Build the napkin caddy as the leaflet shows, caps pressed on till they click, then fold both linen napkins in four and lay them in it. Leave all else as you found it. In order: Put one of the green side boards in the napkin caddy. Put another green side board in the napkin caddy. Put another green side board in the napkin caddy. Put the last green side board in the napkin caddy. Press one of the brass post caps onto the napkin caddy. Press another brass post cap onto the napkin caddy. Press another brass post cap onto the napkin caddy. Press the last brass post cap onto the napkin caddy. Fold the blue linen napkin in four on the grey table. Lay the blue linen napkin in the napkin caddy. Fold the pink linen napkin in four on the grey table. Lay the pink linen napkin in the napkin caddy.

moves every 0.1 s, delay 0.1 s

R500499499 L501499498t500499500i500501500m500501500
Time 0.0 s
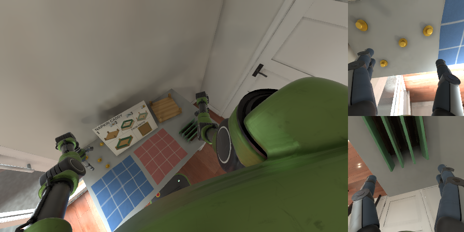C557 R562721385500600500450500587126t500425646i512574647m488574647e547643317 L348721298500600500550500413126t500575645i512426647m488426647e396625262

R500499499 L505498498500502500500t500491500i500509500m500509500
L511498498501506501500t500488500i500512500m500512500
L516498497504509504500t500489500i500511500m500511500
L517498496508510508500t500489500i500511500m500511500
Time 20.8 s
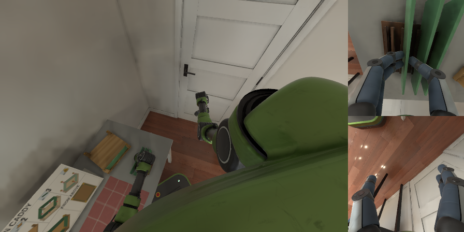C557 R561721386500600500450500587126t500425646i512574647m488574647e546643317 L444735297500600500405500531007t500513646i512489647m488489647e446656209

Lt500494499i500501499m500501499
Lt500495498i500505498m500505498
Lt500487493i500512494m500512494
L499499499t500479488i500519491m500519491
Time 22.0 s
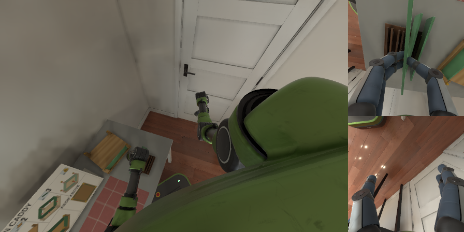C557 R561721386500600500450500587126t500425646i512574647m488574647e546643318 L436718295501600499401501515000t500508644i512491647m488491647e446656207

L428489496497457496500
L424491500498456496500
L423491504498458496500
L421490507499461497500
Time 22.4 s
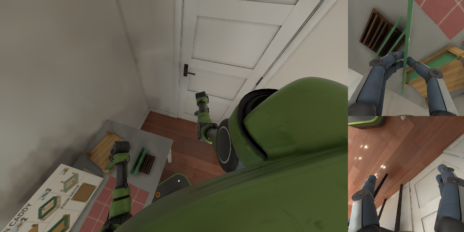C557 R561721386500600500450500587126t500425646i512574647m488574647e546643317 L412713294507600499406506466000t500508644i512491647m488491647e447656215

L421488507499466498500
L420487506500470498500
L420486504500475499500
L420487503500478500500
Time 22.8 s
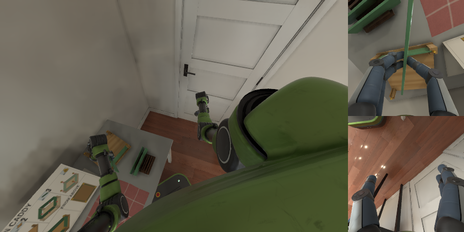C557 R562721385500600500450500587126t500425646i512574647m488574647e547643317 L385710297511599502427509433000t500508644i512491647m488491647e438654231

L422490501500481500500
L426495501500484500500
L439504500500488500500
L456513500500491500500
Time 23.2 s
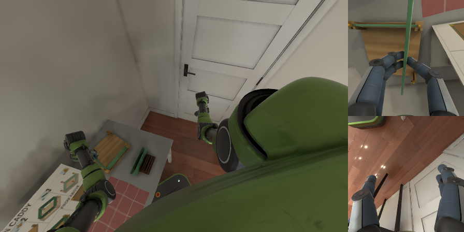C557 R562721385500600500450500587126t500425646i512574647m488574647e547643317 L359707298511599504444510418000t500508644i512491647m488491647e423648244

L475522499
L489525499
L497522499t500481489i500521489m500521489
L500515499
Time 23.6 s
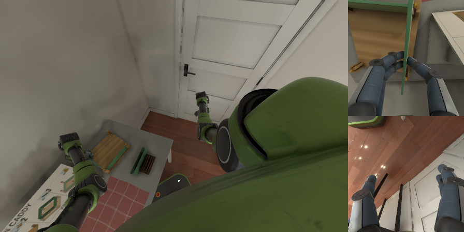C557 R562721385500600500450500587126t500425646i512574647m488574647e547643317 L351714298512599505449510415000t500508644i512491647m488491647e414643249

L501508499
hold
hold
hold
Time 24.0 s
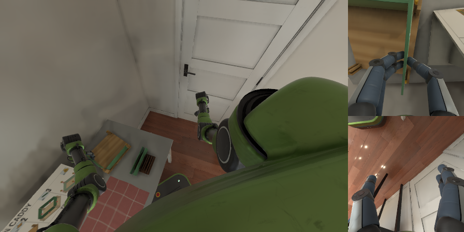C557 R562721385500600500450500587126t500425646i512574647m488574647e547643317 L351718298511599505448510415000t500508644i512491647m488491647e413642250

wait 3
L501499499
hold
hold
L499500496500499499500
L497501493499499497500
L496503493499499496500
L497505496499500497500
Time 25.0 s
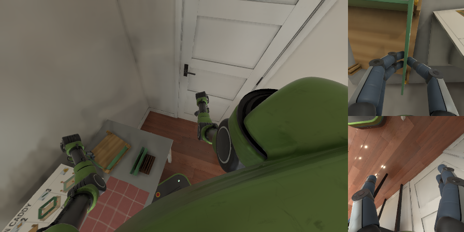C557 R562721385500600500450500587126t500425646i512574647m488574647e547643317 L350718297512599505449510415000t500508644i512491647m488491647e412642250

L499505499
L501503500499501500500
L501501501500502500500t500481490i500521489m500521489
L501499501500503500500
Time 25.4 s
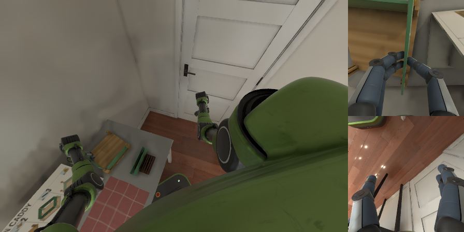C557 R562721385500600500450500587126t500425646i512574647m488574647e547643317 L350720297515599503449511414000t500508644i512491647m488491647e411640251

L501499501
L501500501500502500500
L499502500
L496503499501499501500
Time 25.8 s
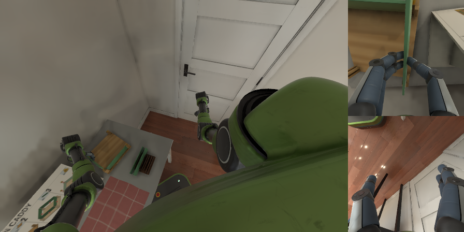C557 R562721385500600500450500587126t500425646i512574647m488574647e547643317 L350720297515599503447510416000t500508644i512491647m488492646e410640251

L496505498502499503500
L498505497503500505500
L500506497504500506500
L501505498504500505500
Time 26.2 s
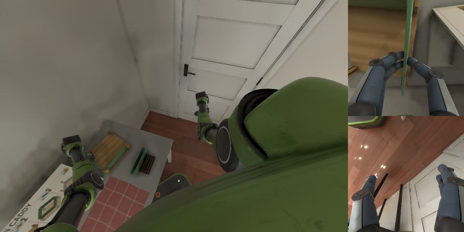C557 R562721385500600500450500587126t500425646i512574647m488574647e547643317 L349721297512599504447510416000t500508644i512491647m488492647e411641251

L501504499503499503500
L501502500501498502500
L501501501500497501500
L502500502500497501500
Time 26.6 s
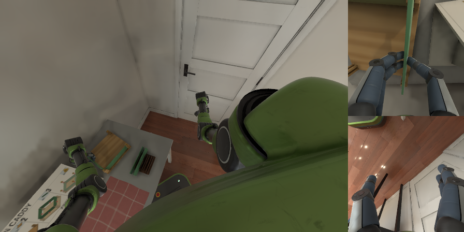C557 R562721385500600500450500587126t500425646i512574647m488574647e547643317 L349723297508599508447511416000t500508644i512491647m488492647e413643249

L502500502500497500500
L502500501501497500500
L501502499501500501500
L501505496501502502500
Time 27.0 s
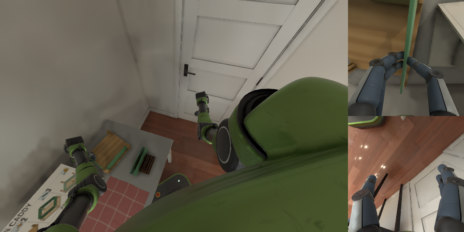C557 R562721385500600500450500587126t500425646i512574647m488574647e547643317 L349723298507599508450510414000t500508644i512492646m488491647e413642249

L501505496501503501500t500482491m500522488
L500502497
hold
hold
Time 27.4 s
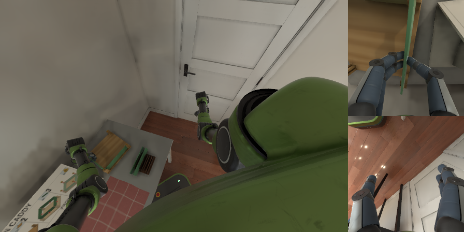C557 R562721385500600500450500587126t500425646i512574647m488574647e547643317 L350725297506599509448510415000t500508644i512492647m488491647e414643248

hold
L500503499
L500508499
L501513499
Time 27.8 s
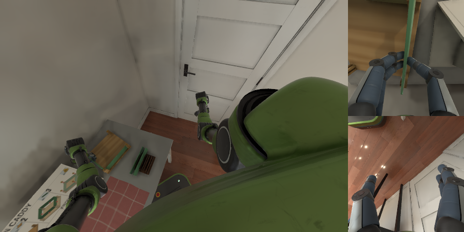C557 R562721385500600500450500587126t500425646i512574647m488574647e547643317 L350725297506599509448511415000t500508644i512492647m488491647e414643248

L501515499
L500516499
L500516499
L500515499
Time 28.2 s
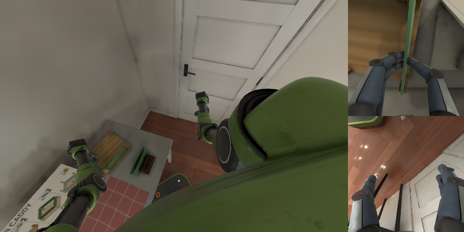C557 R562721385500600500450500587126t500425646i512574647m488574647e547643317 L350730297506599509448511415000t500508644i512492647m488491647e413642250

L500512499
hold
L501503499
hold
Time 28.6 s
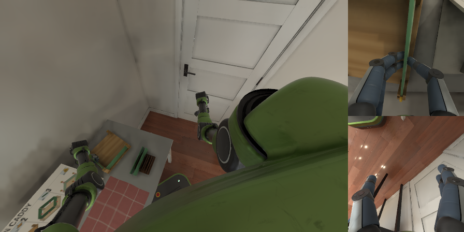C557 R562721385500600500450500587126t500425646i512574647m488574647e547643317 L349734297506599509448511415000t500508644i512492647m488492647e411640251

hold
Rt500508500i500492500m500492500 L500502499t500491496i500511495m500512495
Rt500512500i500488500m500488500 Lt500499500i500501500m500501500
Rt500511500i500489500m500489500 Lt500501500i500498500m500499500
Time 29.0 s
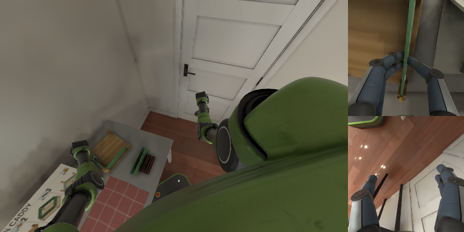C557 R562721385500600500450500587122t500430646i512569647m488569647e547643317 L349734297506599509448511415000t500509644i512491647m488491647e411640252

Rt500510499i500490499m500490499 Lt500502500i500497500m500497500
Rt500511500i500489500m500489500 L500499499t500503500i500496500m500496500
R499499499501500500500t500511500i500489500m500489500 L500495499t500508500i500492500m500491500
R496499498505501500500t500512500i500488500m500488500 L501491498t500517501i500486500m500486500
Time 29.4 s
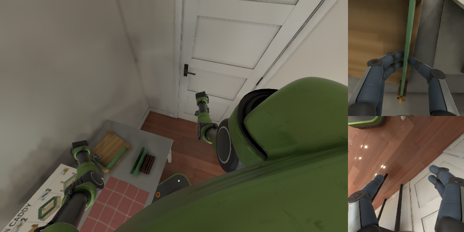C557 R562721385500600500450500587093t500444646i512554647m488554647e547643317 L349735297506599509448511415008t500512645i512488647m488488647e411640252

R490499496511502501500t500511500i500489500m500489500 L501488498t500513501
R478498494518508503500t500511500i500489500m500489500 L502482498
R465497492523515506500t500511500i500488500m500488500 L502477498
R450496492522526511500t500502500i500498500m500498500 L506471499500502501500
